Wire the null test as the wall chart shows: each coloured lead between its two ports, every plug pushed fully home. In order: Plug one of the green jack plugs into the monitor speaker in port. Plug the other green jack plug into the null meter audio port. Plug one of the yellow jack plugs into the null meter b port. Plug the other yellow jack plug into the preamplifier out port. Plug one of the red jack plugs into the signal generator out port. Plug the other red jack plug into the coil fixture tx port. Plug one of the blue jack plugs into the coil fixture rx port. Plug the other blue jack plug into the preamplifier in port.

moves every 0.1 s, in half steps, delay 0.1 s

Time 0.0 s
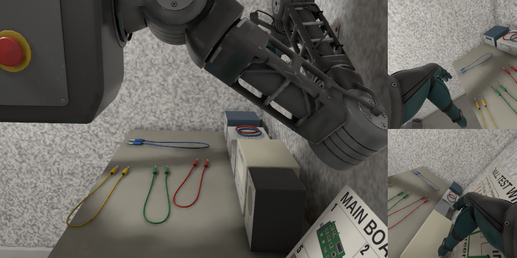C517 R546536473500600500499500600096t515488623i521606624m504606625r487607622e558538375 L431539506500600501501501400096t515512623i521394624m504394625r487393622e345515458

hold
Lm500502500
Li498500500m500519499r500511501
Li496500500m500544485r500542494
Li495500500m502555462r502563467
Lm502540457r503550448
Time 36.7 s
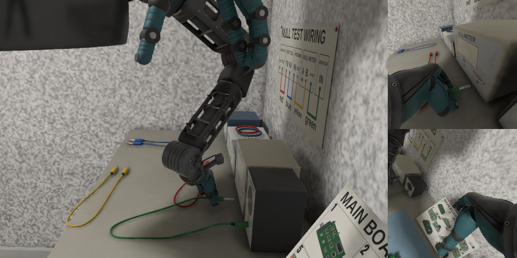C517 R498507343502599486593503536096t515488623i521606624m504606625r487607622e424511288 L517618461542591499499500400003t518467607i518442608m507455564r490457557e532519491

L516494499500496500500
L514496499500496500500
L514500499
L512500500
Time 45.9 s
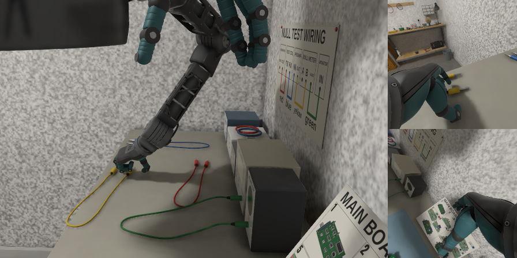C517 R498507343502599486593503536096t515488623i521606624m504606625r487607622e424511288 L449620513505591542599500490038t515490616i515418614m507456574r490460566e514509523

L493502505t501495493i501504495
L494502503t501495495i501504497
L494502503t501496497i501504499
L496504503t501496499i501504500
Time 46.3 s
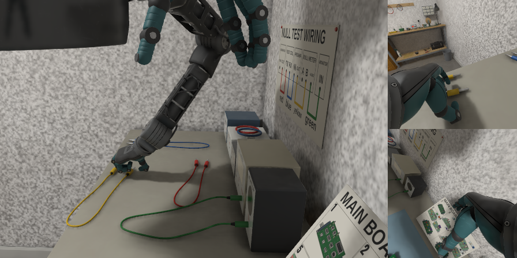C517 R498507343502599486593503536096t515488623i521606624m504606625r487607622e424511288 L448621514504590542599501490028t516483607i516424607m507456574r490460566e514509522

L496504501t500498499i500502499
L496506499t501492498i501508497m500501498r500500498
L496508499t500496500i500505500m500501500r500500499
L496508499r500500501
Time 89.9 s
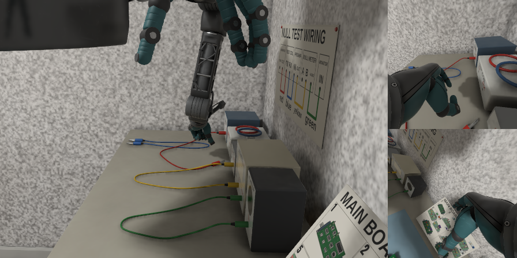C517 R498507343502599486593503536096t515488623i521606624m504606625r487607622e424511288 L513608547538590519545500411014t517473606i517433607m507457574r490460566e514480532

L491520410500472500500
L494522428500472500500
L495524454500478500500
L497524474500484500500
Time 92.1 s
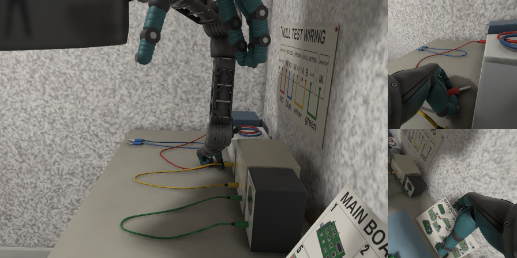C517 R498507343502599486593503536096t515488623i521606624m504606625r487607622e424511288 L520625538533590528565500424013t517473606i517433607m507457574r490460566e518497525

L500502500t500501502i500500501m499499500
L500500500t500496501i501504500
hold
Lt500496500i500505500
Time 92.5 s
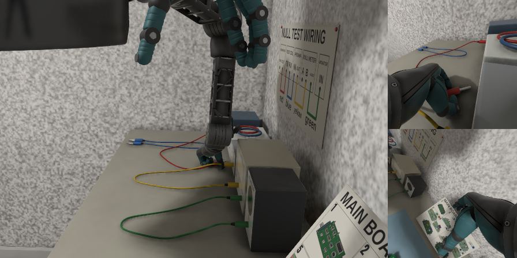C517 R498507343502599486593503536096t515488623i521606624m504606625r487607622e424511288 L521625538533590527565500424010t518471606i518435608m506456574r490460566e518497525

Lt500497500i500505500m501500500
Li500505500
Li501505500
Lt499503500i500505500
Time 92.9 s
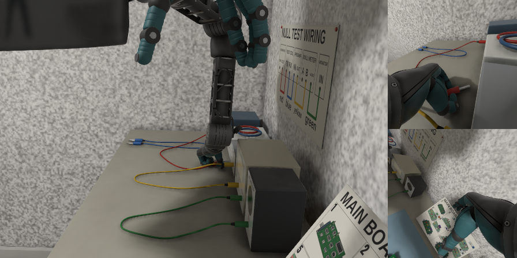C517 R498507343502599486593503536096t515488623i521606624m504606625r487607622e424511288 L521625538533590528565500424005t518468606i518441608m507456574r490460566e518497525

Lt499500499i500501499
Lt500496498i501503498m500500499r500500499
Lt501491497i501505497m500500497r500500497
Lt501492497i501506497
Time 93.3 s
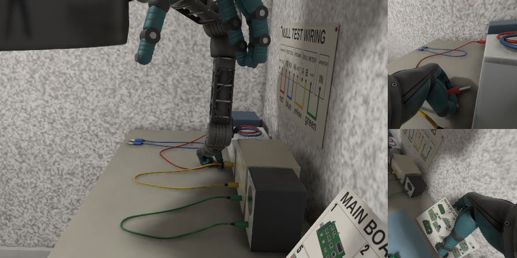C517 R498507343502599486593503536096t515488623i521606624m504606625r487607622e424511288 L520625538533590528565500424003t518467606i519442607m507456573r490460565e518497525

Lt500495498m500500497r500500497
Lt500497500i501504499m500500497r500500497
Lm500500497
Lt500498499m500500497r500500497
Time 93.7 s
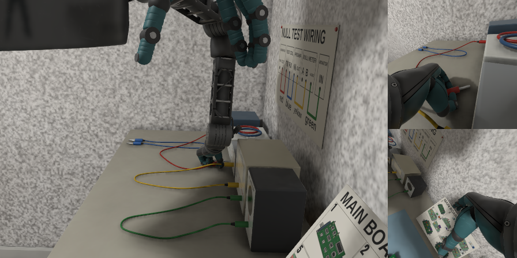C517 R498507343502599486593503536096t515488623i521606624m504606625r487607622e424511288 L520625538533590528565500424003t518467606i519442608m507456569r490460561e518497525

L500498500m500500497r500499497
L500490500m500500497
L498476502500502500500m500500497r500499499
L496458511500510500500r500499499
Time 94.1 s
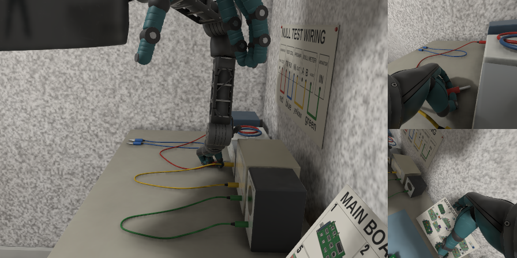C517 R498507343502599486593503536096t515488623i521606624m504606625r487607622e424511288 L520623538533590527564500423003t518467606i519441608m507456565r490459558e518495526

L492442524500518500500
L483436548500528500500
L475440574498534500500
L465456596500538500500t500497498i500505497
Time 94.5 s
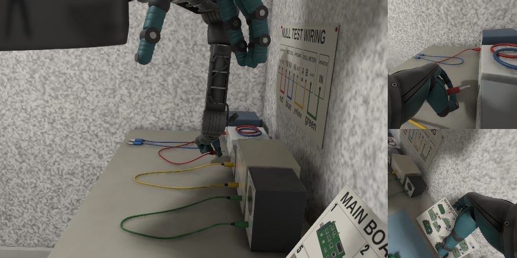C517 R498507343502599486593503536096t515488623i521606624m504606625r487607622e424511288 L518612544537590522552500415003t518467606i519441608m507456564r490458557e515482531

L463474607500538500500t500498499
L464494613500538500500
L473506613500540500500t500497498r500499500
L491522603500540502500t500496498i501506497m500499499r500499499
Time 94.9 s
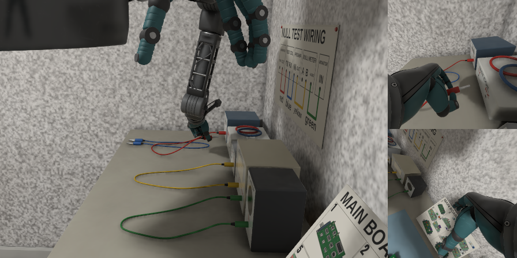C517 R498507343502599486593503536096t515488623i521606624m504606625r487607622e424511288 L512608566541590512527500404003t518467606i518442608m507456564r490458557e513480532

L511534588500538502500t500495497
L528540560500532500500t501494497i502508496
L533538532500524500500t501493497
L531530510500512500500
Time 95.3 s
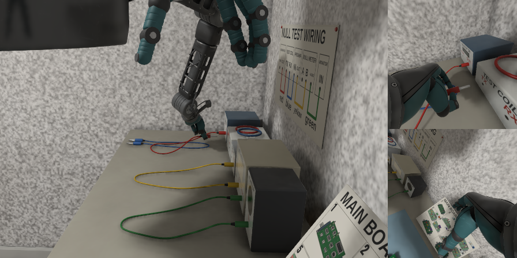C517 R498507343502599486593503536096t515488623i521606624m504606625r487607622e424511288 L514615581543590501502500400003t518467606i519442608m507455563r490457556e512491531

L521518504
L511508502t500495498i500506497
L504502499t500498499i500504498
hold
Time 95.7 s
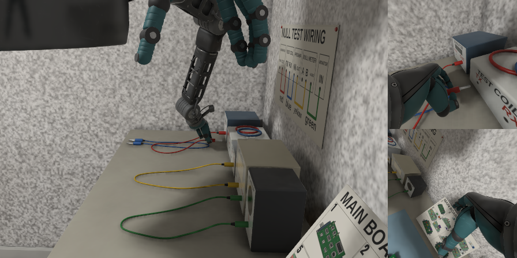C517 R498507343502599486593503536096t515488623i521606624m504606625r487607622e424511288 L518619582542591499499500400003t518467606i519442608m507455563r490457556e512494531

Lm500500501
Lr500500501
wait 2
L504500501
L511500502
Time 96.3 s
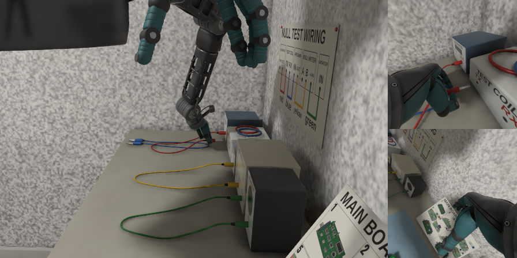C517 R498507343502599486593503536096t515488623i521606624m504606625r487607622e424511288 L518618582542591500499500400004t518467607i519442608m507455564r490457557e512494531

L516500501500498500500
L516500501
L516500499500498500500
L512500500500498500500
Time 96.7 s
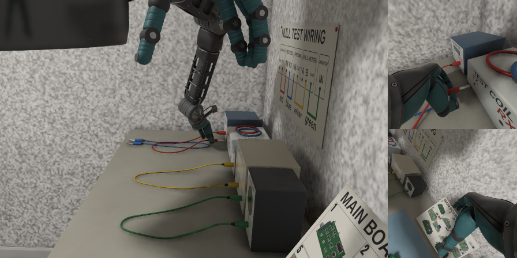C517 R498507343502599486593503536096t515488623i521606624m504606625r487607622e424511288 L521618582542591500500500400004t518467607i519442608m507455564r490457557e512493530

L512500500
L512500500
L512500500
L510500500
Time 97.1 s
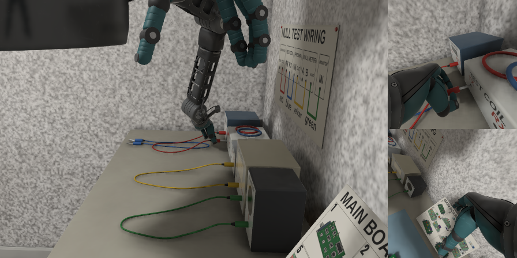C517 R498507343502599486593503536096t515488623i521606624m504606625r487607622e424511288 L524619582542591500501500400004t518467607i519442608m507455564r490457557e513493530

L508498500
L506496501
L504496501
L504498499
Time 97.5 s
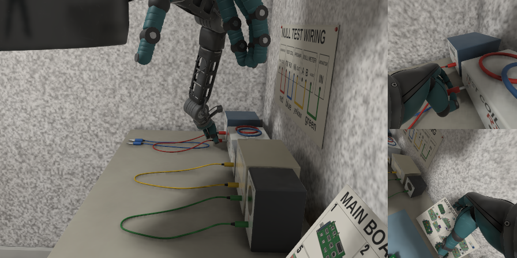C517 R498507343502599486593503536096t515488623i521606624m504606625r487607622e424511288 L525618582542591500501500400004t518467607i519442608m507455564r490457557e513492530

hold
hold
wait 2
L502500500t500495497i501507497
L506500501t500493496i501508496
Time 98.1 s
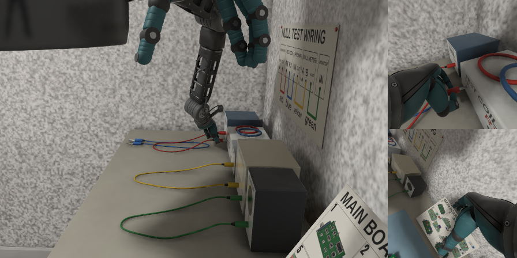C517 R498507343502599486593503536096t515488623i521606624m504606625r487607622e424511288 L526618582542591500501500400004t518467606i519442608m507455564r490457557e513492530

L510500500t500492496m500500499r500500499
L510500500t500492496i502509495
L512498500t501491496i502510495
L515498501t501489495i502512494
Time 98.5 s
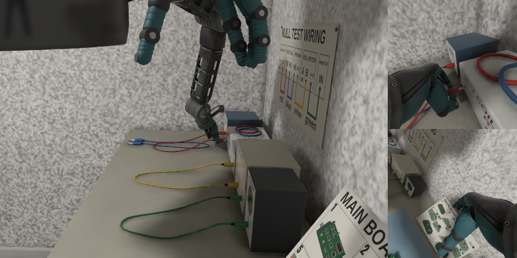C517 R498507343502599486593503536096t515488623i521606624m504606625r487607622e424511288 L527618582542591500501500400003t517466606i519442608m507455563r490457556e513491530

L518498501t501487494i502513493
L520500500t502486493i503515492
L522498500t503484491i503516490
L520500498t503482490i501518488
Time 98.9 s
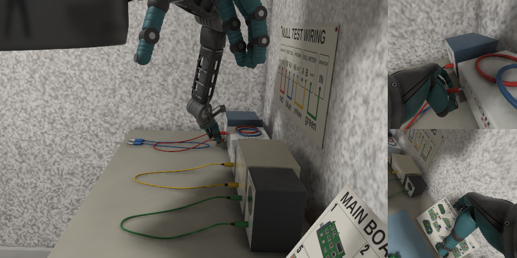C517 R498507343502599486593503536096t515488623i521606624m504606625r487607622e424511288 L528618582542591500501500400002t516466606i520443608m507455563r490457556e513491530

L520498500500500498500
L522498500
L524498499
L528498499
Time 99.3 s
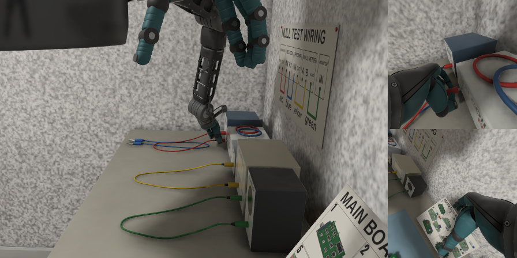C517 R498507343502599486593503536096t515488623i521606624m504606625r487607622e424511288 L529618582542591500502499400002t515466605i519442608m507455563r490457556e513491530

L531498500
L533498500501500496500
L535496500
L539496501
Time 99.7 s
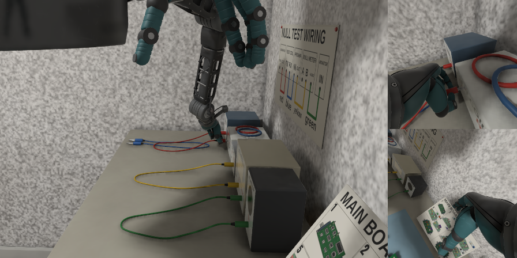C517 R498507343502599486593503536096t515488623i521606624m504606625r487607622e424511288 L530618582542591501502500400002t515465605i519442608m507455563r490457556e513491530

L539496501
hold
hold
L518498501t505484492i503517490
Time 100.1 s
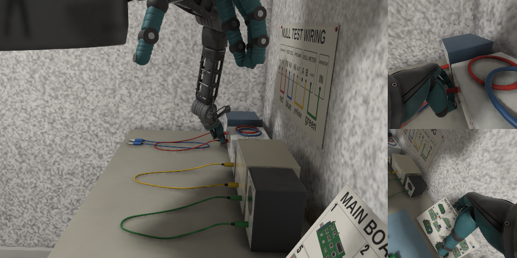C517 R498507343502599486593503536096t515488623i521606624m504606625r487607622e424511288 L532618582543590501502500400002t515465605i519442608m507455563r490457556e513491530

L510498500t502492497i501509496
L500500500t500501500i501500500
Lt500503501i500498500
L500500500t500504501i500496500
